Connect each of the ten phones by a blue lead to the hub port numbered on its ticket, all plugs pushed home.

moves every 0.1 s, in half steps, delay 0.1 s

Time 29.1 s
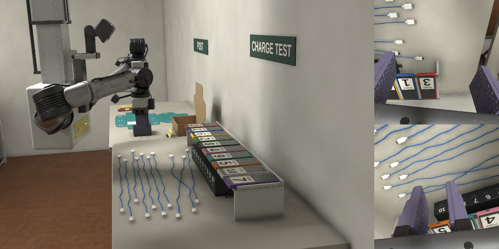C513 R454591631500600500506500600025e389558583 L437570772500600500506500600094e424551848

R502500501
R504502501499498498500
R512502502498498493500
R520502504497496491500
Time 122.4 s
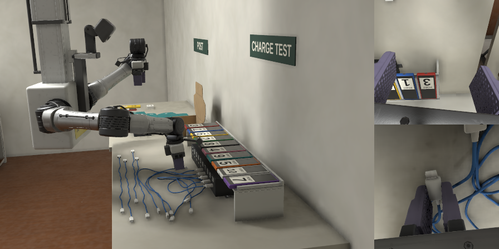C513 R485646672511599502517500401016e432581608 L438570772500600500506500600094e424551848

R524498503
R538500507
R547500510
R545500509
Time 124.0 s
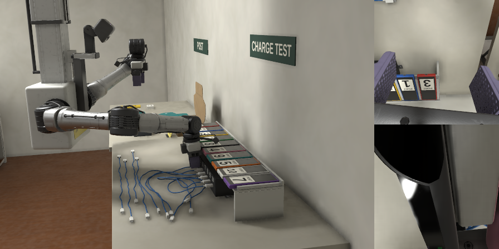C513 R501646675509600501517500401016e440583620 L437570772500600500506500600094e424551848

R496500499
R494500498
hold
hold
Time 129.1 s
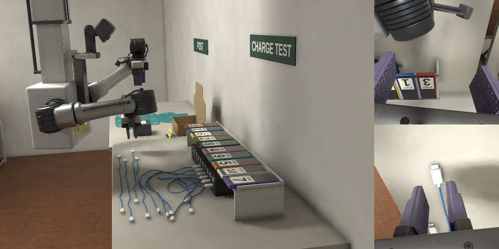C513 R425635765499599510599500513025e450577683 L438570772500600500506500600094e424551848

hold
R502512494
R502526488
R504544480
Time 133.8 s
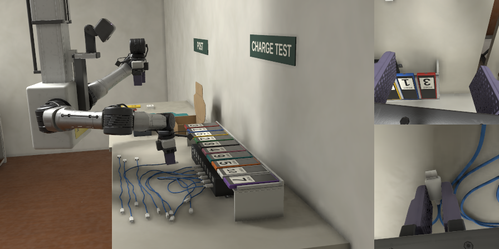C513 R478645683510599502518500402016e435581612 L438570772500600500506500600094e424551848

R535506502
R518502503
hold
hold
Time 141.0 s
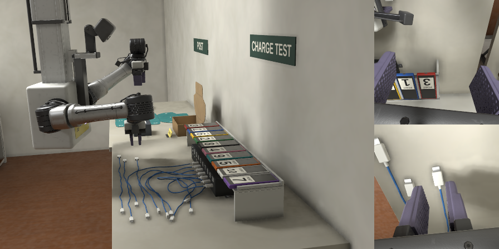C513 R433635733499599510599500517025e450576650 L438570772500600500506500600094e424551848

R502502501
R501512496
R503526488
R504542480
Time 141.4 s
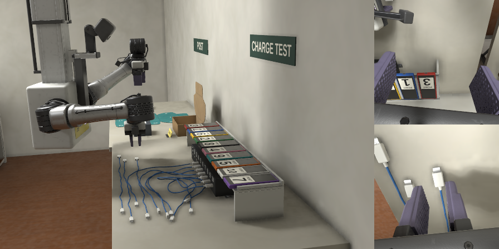C513 R433638732499599510599500516025e450578649 L438570772500600500506500600094e424551848

R503554476
R504554480
R504544487
R502536494
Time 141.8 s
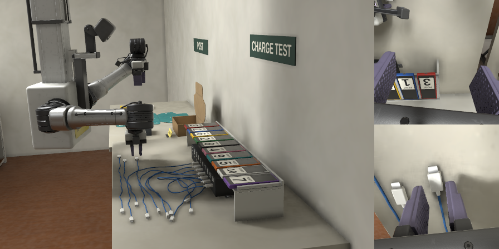C513 R434649728498599510599500516025e450585645 L438570772500600500506500600094e424551848

R501528498
R498516499
hold
R500500500
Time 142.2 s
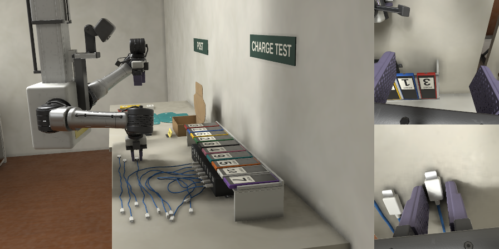C513 R434653728499599510599500516025e450588645 L438570772500600500506500600094e424551848

R500500500500500500475
hold
R500500500
hold
hold
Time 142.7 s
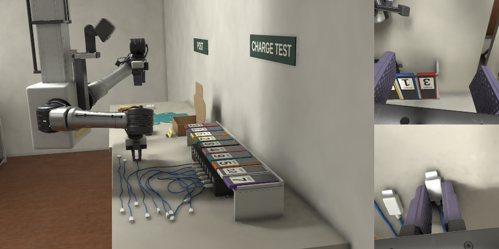C513 R434653728499599510599500516016e450588645 L438570772500600500506500600094e424551848

hold
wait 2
R498486499
R499472498500502500500
R502462492500508500500
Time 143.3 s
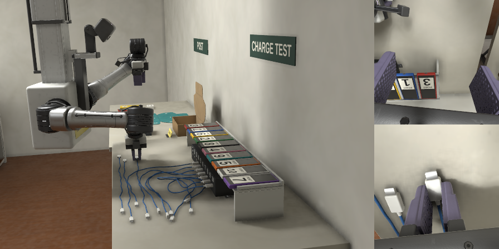C513 R434650728499599510599500516016e450586645 L438570772500600500506500600094e424551848

R508460486500516500500e494468484
R516464480500526500500e492470477
R524466474500534500500e489476466
R530472469500538500500e487480461
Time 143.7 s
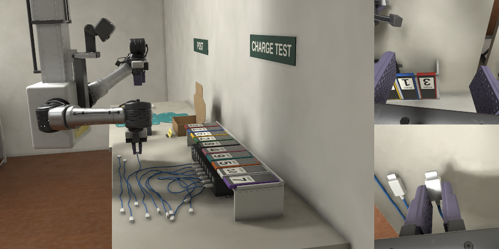C513 R437642724501599511600500498016e448580639 L438570772500600500506500600094e424551848

R531476465500538500500
R529484465500538500500
R529490465500538500500
R529496465500538500500
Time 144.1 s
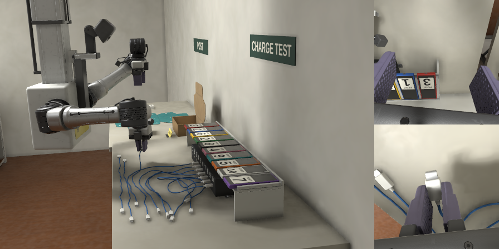C513 R444638716504599510595500469016e445578631 L438570772500600500506500600094e424551848

R529498465500536500500
R528502462500536500500
R528504462500538500500
R530506463500538500500
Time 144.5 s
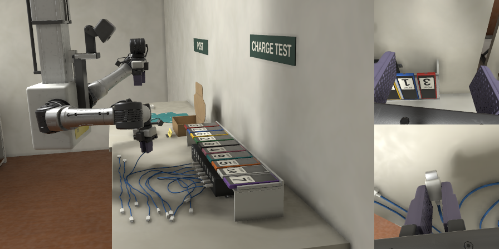C513 R450638708506599509583500444016e442578624 L438570772500600500506500600094e424551848

R531508465498536499500e487496473
R532508468498536499500
R534508470500538500500
R538510472500538500500
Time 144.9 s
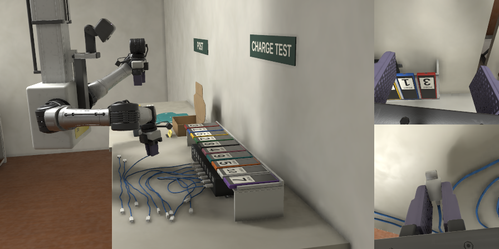C513 R457640701508599507564500423016e439579619 L438570772500600500506500600094e424551848

R542512473500538500500
R544512480500536500500
R546514485500536500500
R546514486500538500500
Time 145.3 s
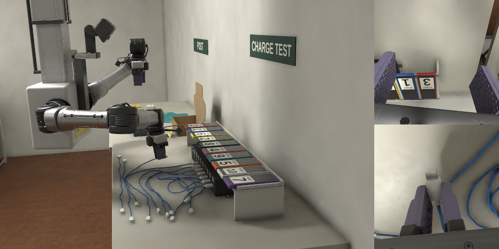C513 R467643696510599504539500408016e438581618 L438570772500600500506500600094e424551848

R546514486500536500500
R547512491500530500500
R547510497500522500500e511500520
R541506502
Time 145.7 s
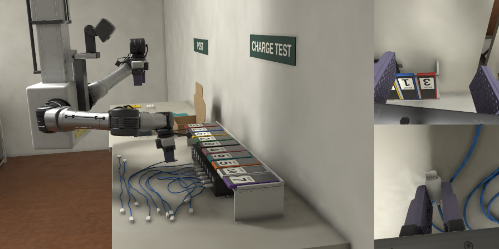C513 R477646694510599502517500402016e440583620 L438570772500600500506500600094e424552848

R532502503
R518500501501500498500
R506502500
hold
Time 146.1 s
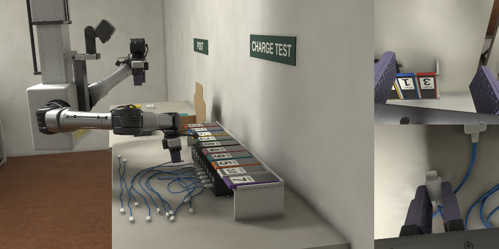C513 R481646695511599502516500401016e441583622 L438570772500600500506500600094e424552848

hold
R512500503
R524500505
R538500507
R548500508
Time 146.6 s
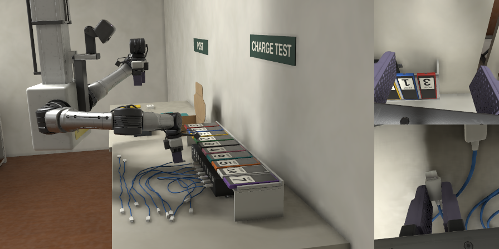C513 R484646695511599502516500401016e442584624 L438570772500600500506500600094e424552848

R546500507
R538500507
R526500504
R518500503
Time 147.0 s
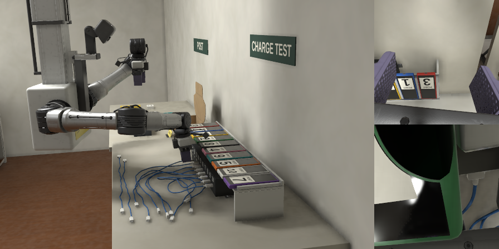C513 R494646697511599502517500401016e445585629 L438570772500600500506500600094e424552848

R516500503
R516500503
R520500504
R524500505
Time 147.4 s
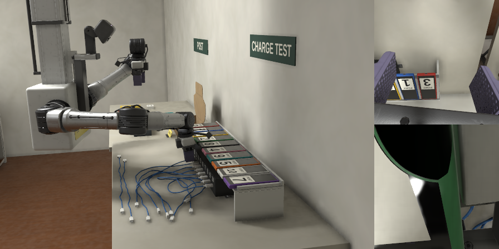C513 R496646697510600502517500401016e445585631 L437570772500600500506500600094e424552848

R527500506
R532500505
hold
R522500504
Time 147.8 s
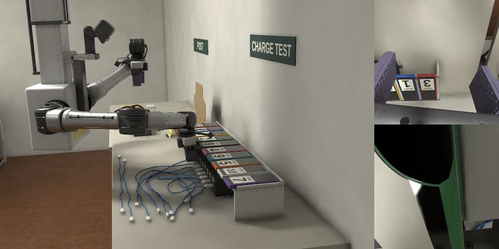C513 R497646697508600501517500401016e446585633 L437570772500600500506500600094e424552848

R510500503
R498500501
R494500500
hold
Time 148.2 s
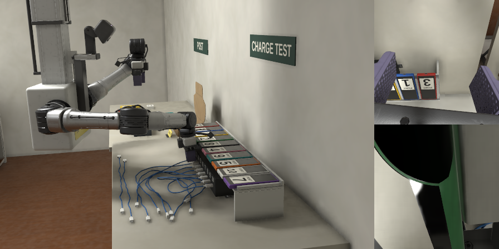C513 R497646697510599502517500401016e446585631 L438570772500600500506500600094e424552848

R496500501500500500500
hold
R498500499500500500500
hold
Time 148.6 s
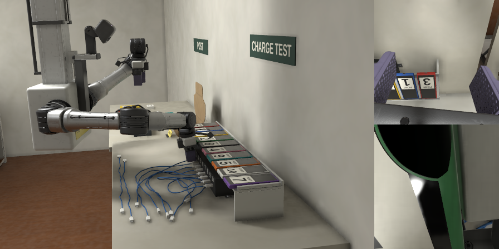C513 R497646697511599502516500401016e445585631 L438570772500600500506500600094e424552848

hold
hold
R498500499
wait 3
R498500499500500500510
R498500499500500500509
hold
hold
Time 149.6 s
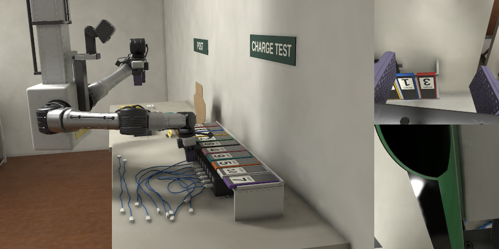C513 R497646697511599502517500401023e445585631 L438570772500600500506500600094e424552848

hold
R498492499
R492480500499500502500
R480464503499498502500
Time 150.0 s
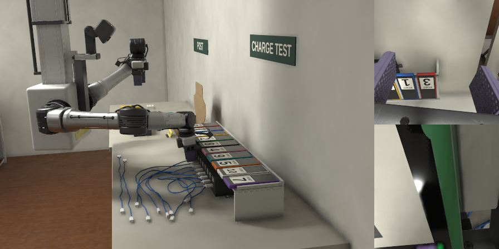C513 R496644697510599502516500401025e445584630 L438570772500600500506500600094e424552848

R469454507500494500500
R456456516500484500500
R444468525500472500500
R437476536500464500500
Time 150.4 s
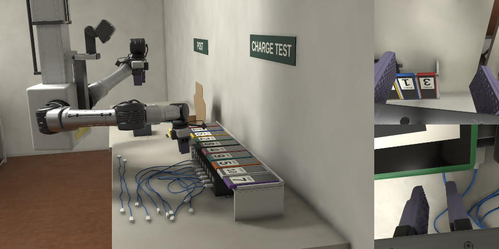C513 R487635700510599503528500404025e444579628 L438570772500600500506500600094e424552848

R436478539500464500500
R434482541499464502500
R432486540499462502500
R432490540500462500500
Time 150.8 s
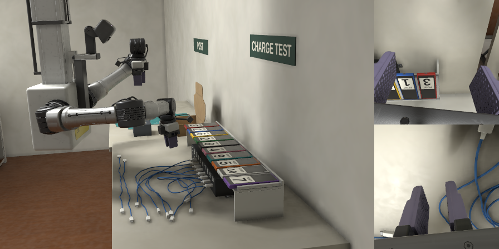C513 R473631709509599505554500416025e444577629 L438570772500600500506500600094e424552848

R434494539500464500500e506488516
R434498539500464500500
R434500539500464500500
R432504540501464502500
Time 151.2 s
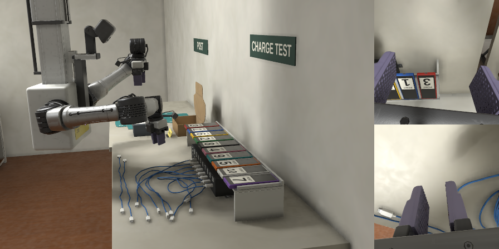C513 R458631718508599507575499434025e446575634 L438570772500600500506500600094e424552848

R432506538501464502500
R432506540500462500500
R434506541500462500500
R434508541500464500500
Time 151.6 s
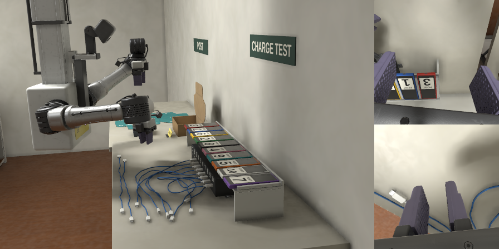C513 R443632726505599509590500457025e448576641 L438570772500600500506500600094e424552848

R432508540500464500500e512498552
R430506540500464500500e511496553
R432506538499464502500e510504557
R432508538499464502500e510506559
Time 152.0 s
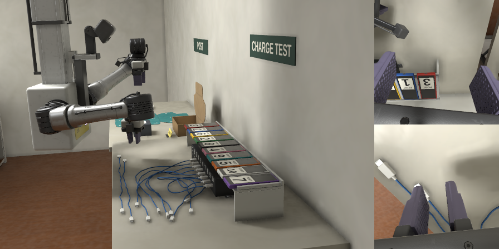C513 R428633735502599510599500483025e451576653 L438570772500600500506500600094e424552848

R432508538502464501500e507506561
R437506536502466501500e503502559
R445506532500470500500e501502559
R457504525500478500500
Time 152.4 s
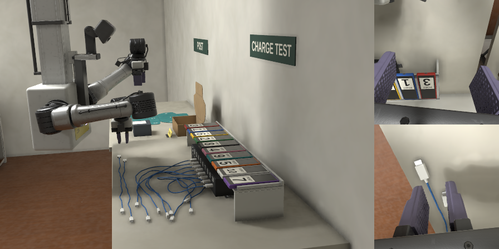C513 R415635743500599510600500509025e452577666 L438570772500600500506500600094e424552848

R472502517500484500500
R485502508
R493500502500496500500
hold
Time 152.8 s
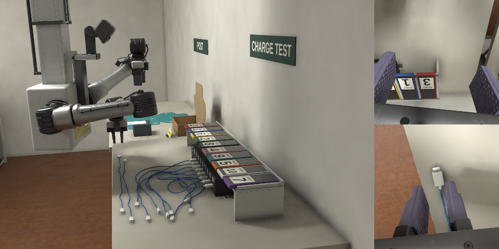C513 R410635745499599510599499516025e452577671 L438570772500600500506500600094e424552848

hold
R502502501
R501512496
R503526488
R504544480
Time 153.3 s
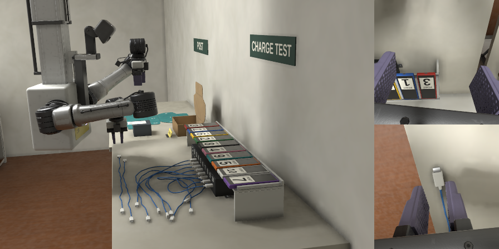C513 R411637745499599510599499517025e452579669 L438570772500600500506500600094e424552848

R505556476
R504552480
R502542486
R502536494
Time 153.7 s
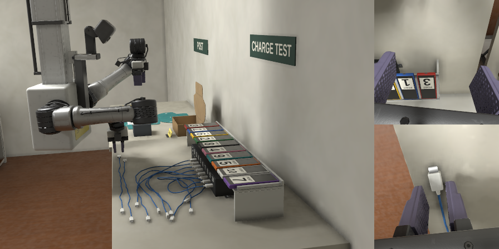C513 R412648740499599510599500517025e452586666 L438570772500600500506500600094e424552848

R501528498
R500516500
hold
hold
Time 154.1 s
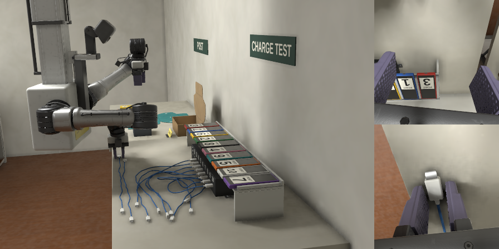C513 R412653740499599510599500517025e452589666 L438570772500600500506500600094e424552848

R500500500499500502475
hold
hold
hold
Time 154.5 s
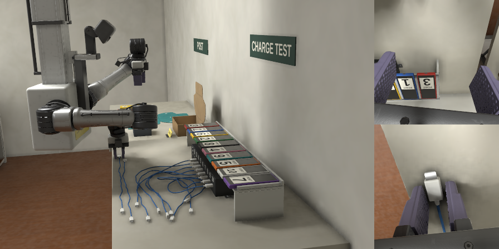C513 R412653740498599510599500517017e452589666 L438570772500600500506500600094e424552848

hold
hold
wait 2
R498486499
R499472498500502500500
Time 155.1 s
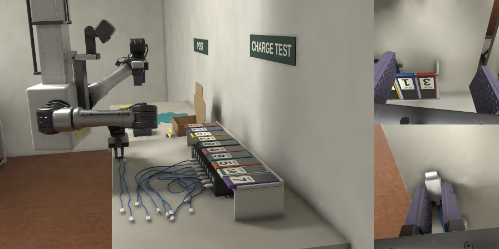C513 R412652740498599510599500517016e452588666 L438570772500600500506500600094e424552848

R507462492500510500500
R517458486500518500500
R529460479500526500500
R542464473500534500500
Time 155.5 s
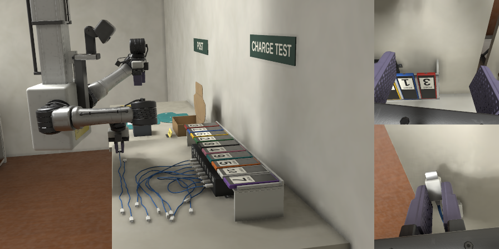C513 R415643737499599510600500504016e452583660 L438570772500600500506500600094e424552848

R548468466500538500500
R551474463500538500500e489476445
R550482465500536500500e488482448
R548490464500536500500e487490452
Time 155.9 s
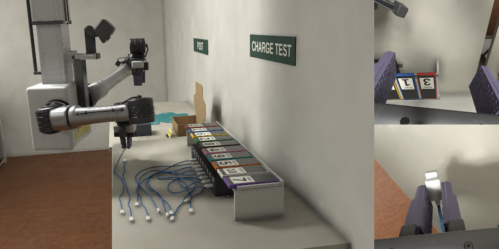C513 R426638729502599511597500476016e450578648 L438570772500600500506500600094e424552848

R544496463498538499500
R544498463498538499500
R547504462500538500500
R547506462500538500500
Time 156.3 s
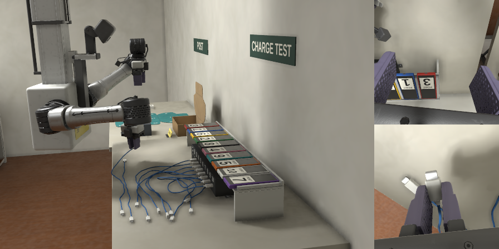C513 R436637721505599509586500449016e447578638 L438570772500600500506500600094e424552848

R547506462500536500500
R548508464500536500500
R551510467500538500500
R553510470498538499500
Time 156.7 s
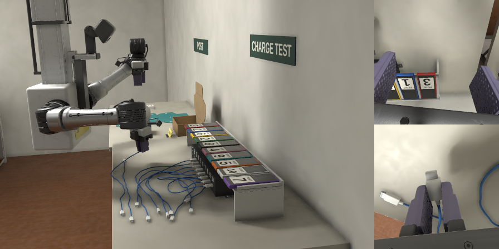C513 R446639713507599508569501427016e444580629 L438570772500600500506500600094e424552848

R556510473499538498500e492502479
R557512475501536498500e493500488
R558514480500536500500
R559514484500538500500
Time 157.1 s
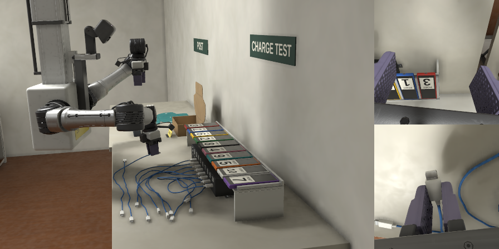C513 R459642708509599505546500411016e443581626 L438570772500600500506500600094e424552848

R560514487500538500500
R562516489500536500500
R559514492500528500500
R555510498501520498500
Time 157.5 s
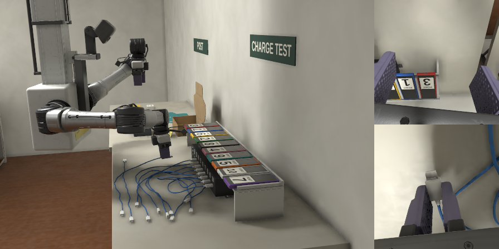C513 R472645705509600502521500402016e444584628 L438570772500600500506500600094e424552848

R546508501501512498500
R532506503
R518502503
hold
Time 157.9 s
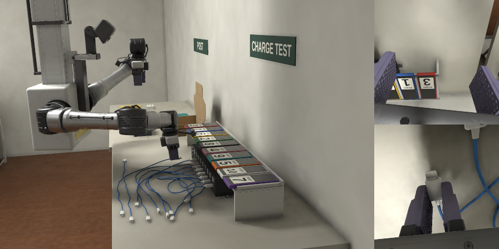C513 R479646706510599502516500401016e445585630 L438570772500600500506500600094e424552848

hold
hold
R510500501
R524500503
R538500507
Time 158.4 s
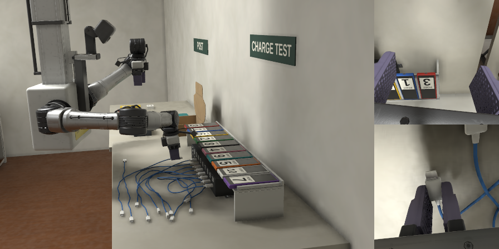C513 R481646706510599502516500401016e446585631 L437570772500600500506500600094e424552848

R548500508
R546500507
R538500507
R526500504
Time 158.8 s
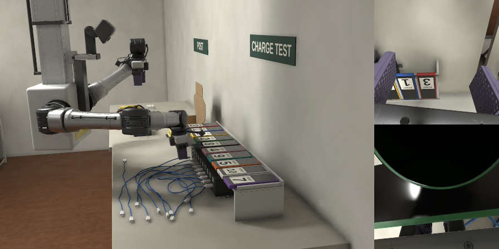C513 R490646708510599502516500401016e447586636 L438570772500600500506500600094e424552848

R518500503
R516500503
R516500503
R518500503
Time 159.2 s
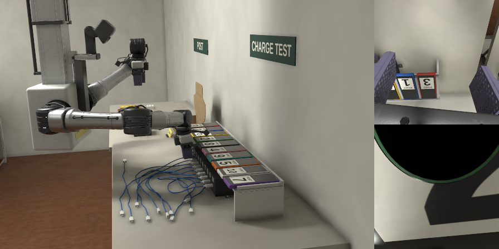C513 R494646708510599502516500401016e448587638 L437570772500600500506500600094e424552848

R522502504
R525502506
R528502504
R524502505
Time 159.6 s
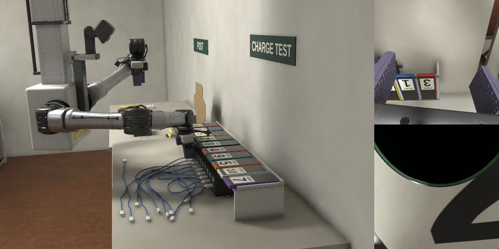C513 R495646708509600502516500401016e449587640 L437570772500600500506500600094e424552848

R522502504
R510502503
R496502499e497494489
R494500500
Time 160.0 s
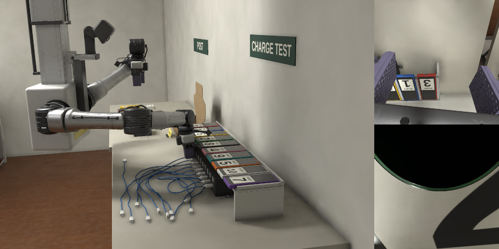C513 R495646708510600502516500401016e448586639 L437570772500600500506500600094e424552848

hold
hold
R496500501
R498500499
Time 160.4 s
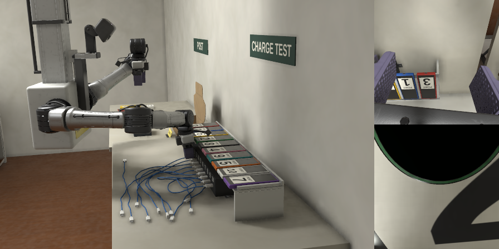C513 R495646708511599502516500401016e448586639 L438570772500600500506500600094e424551848

hold
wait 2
R500500500
hold
hold
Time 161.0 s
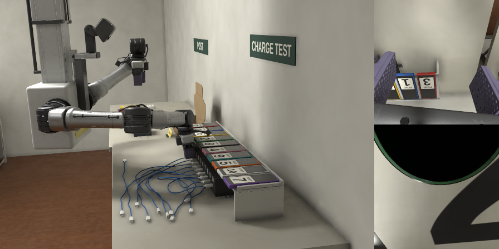C513 R495646708510599502516500401016e448586639 L438570772500600500506500600094e424551848

hold
R498500499500500500510
R498500499500500500509
hold
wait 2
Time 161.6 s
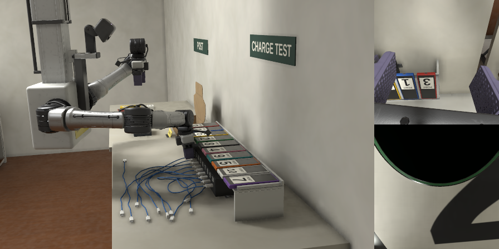C513 R495646708510599502516500401025e448586639 L438570772500600500506500600094e424551848

R498492499
R490478499
R479464500500496500500
R468454503500492500500
